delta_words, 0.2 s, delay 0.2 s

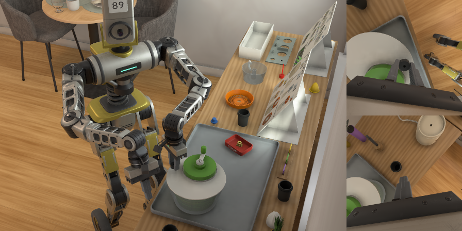R -100 1241 1146, 20 92 -33, -85 0 -53, 0. L -10 1298 1360, 0 100 0, -52 0 86, 27. Base. Camera 1461, -1 61 79, 100 1 0

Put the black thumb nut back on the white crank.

R right 1 down 1 away 1 L right 19 up 17 near 1 ccw 48 close 26 B500500500
